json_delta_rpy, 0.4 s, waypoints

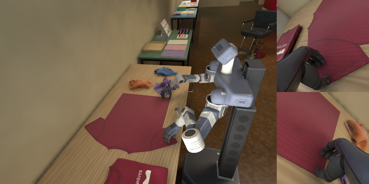R 461 -239 836, 0 1 -100, 100 1 0, 38, tips 15 21 124, 21 73 125, 4 73 125, -12 74 122, -27 75 109. L 347 248 836, 0 0 -100, -84 -55 0, 37, tips 15 -21 124, 21 -73 125, 4 -73 125, -12 -74 122, -27 -75 109. Base. Camera 216 1125 1801, 30 -79 -54, -95 -30 -9

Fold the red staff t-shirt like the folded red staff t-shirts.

{"right": {"position": {"x": 0.0, "y": 0.0, "z": -4.0}, "rotation": {"roll": -0.4, "pitch": 0.1, "yaw": -0.5}, "thumb": {"thumb_x": 0.1, "thumb_y": -0.3, "thumb_z": 0.0}, "index": {"index_x": 0.0, "index_y": -0.2, "index_z": 0.2}, "middle": {"middle_x": 0.0, "middle_y": -0.5, "middle_z": -0.4}, "ring": {"ring_x": 0.0, "ring_y": 0.4, "ring_z": 0.0}, "little": {"little_x": 0.0, "little_y": -0.2, "little_z": 0.0}}, "left": {"position": {"x": 0.0, "y": 0.0, "z": -4.0}, "rotation": {"roll": 0.0, "pitch": 0.0, "yaw": 0.1}, "thumb": {"thumb_x": 0.1, "thumb_y": 0.2, "thumb_z": 0.0}, "index": {"index_x": 0.0, "index_y": 0.2, "index_z": 0.3}, "middle": {"middle_x": 0.0, "middle_y": -0.8, "middle_z": -0.3}, "ring": {"ring_x": 0.0, "ring_y": -0.7, "ring_z": 0.0}, "little": {"little_x": 0.1, "little_y": 0.1, "little_z": 0.0}}, "base": {"forward": -0.2, "left": -0.1, "turn_left": 0.0}}
